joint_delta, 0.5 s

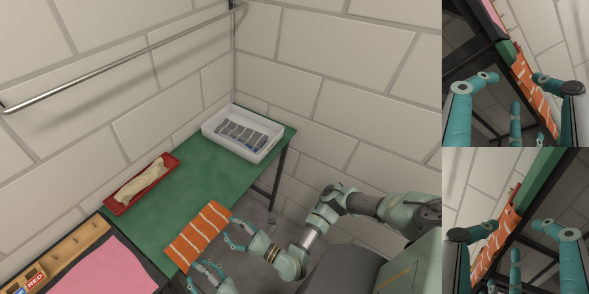R joints 36 29 -98 105 -25 -107 -40, 494 -109 802, 100 1 2, 2 0 -100, 62, tips 0 -39 147, 34 19 146, -34 20 147. L joints 19 24 -74 103 -43 -86 -60, 494 83 802, 100 0 2, -2 0 100, 62, tips 0 39 146, 33 -20 147, -34 -20 147. Torso joints 348. Base. Camera 260 215 1625, 45 -53 -72, -78 -62 -3

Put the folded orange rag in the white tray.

R498488502491500498500499t500500500i500500500m500500500 L512490483490509483506501t500500500i500500500m500500500 B500500500
